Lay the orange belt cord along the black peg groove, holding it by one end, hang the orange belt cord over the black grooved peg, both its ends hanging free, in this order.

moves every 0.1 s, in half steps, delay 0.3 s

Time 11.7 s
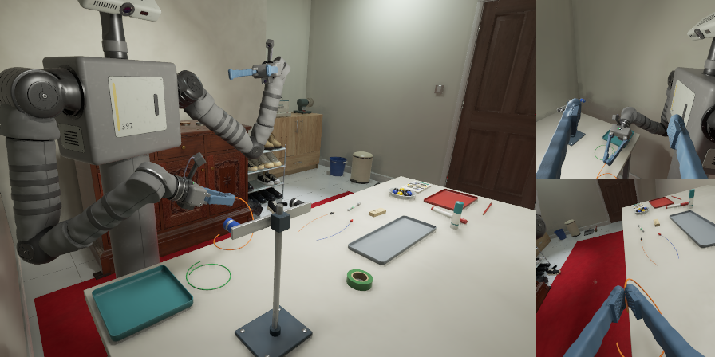C518 R476584460565541564567508426000e364603419 L484496515459507409410510542124e486571573

hold
hold
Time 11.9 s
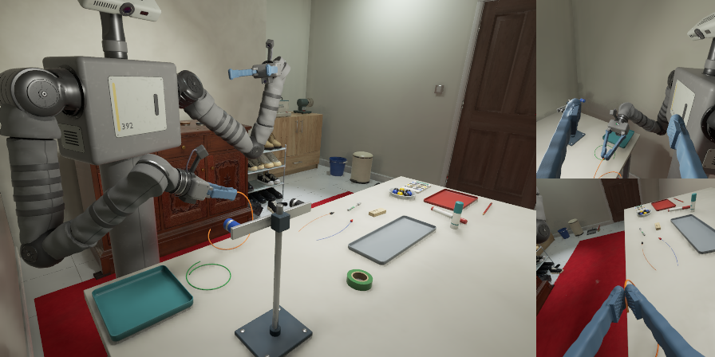C518 R477581459564541565568508427000e367602416 L484496515459507409410510542124e486571573

hold
hold
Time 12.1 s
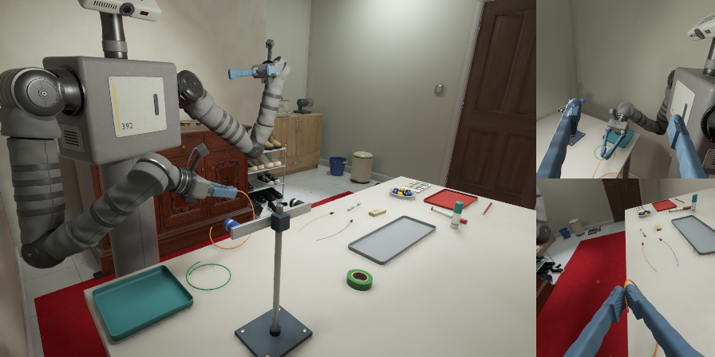C518 R477580459564541565568508427000e367602416 L484496515459507409410510542124e486571573

hold
hold
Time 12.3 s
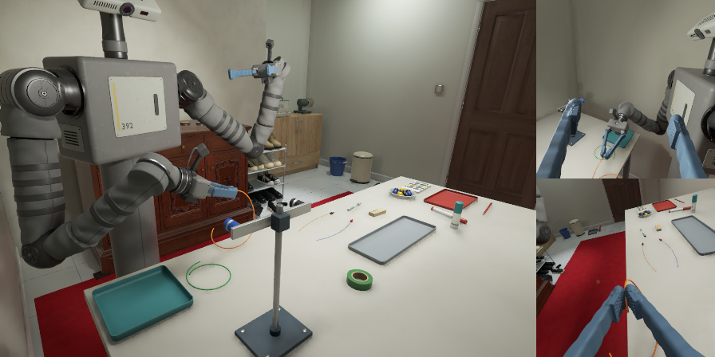C518 R478580459564541565568508427000e367602416 L484496515459507409410510542124e486571573

hold
hold
